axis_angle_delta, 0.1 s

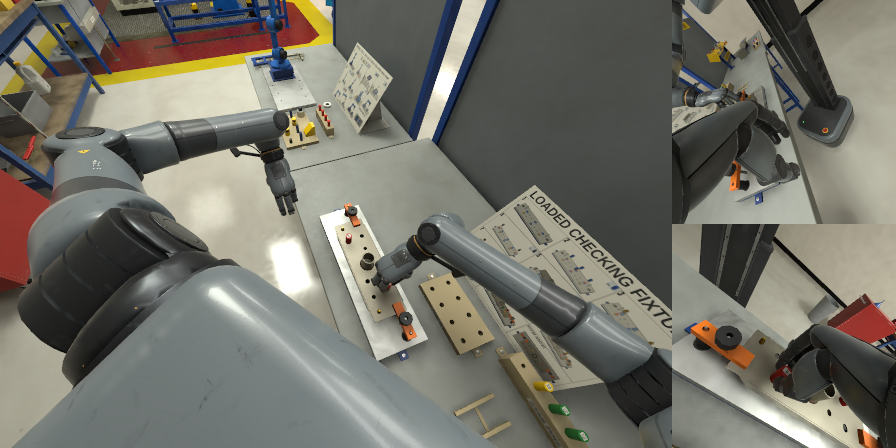R 377 44 91, 0 -1 -100, -81 59 0, 10, tips 17 33 123, 25 61 124, 6 60 124, -13 42 57. L 401 430 144, 0 1 -100, 50 87 1, 42, tips 17 -17 124, 26 -76 125, 6 -76 124, -13 -40 66. Base. Camera 109 39 729, 46 31 -83, 56 -83 0

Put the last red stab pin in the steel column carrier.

right position: 0.0 0.1 -0.6; rotation: 0.64 -0.77 -0.02 0.1; gripper: 0.0; thumb: 0.2 1.5 -0.5; index: -0.1 -0.7 -0.3; middle: 0.0 -0.7 -0.3; ring: 0.0 -0.1 0.0
left position: 0.0 0.0 0.0; gripper: 4.2; thumb: 0.0 0.1 0.0; index: 0.0 0.0 0.0; middle: 0.0 0.0 0.0; ring: 0.0 0.0 0.0
base: 0.0 0.0 0.0
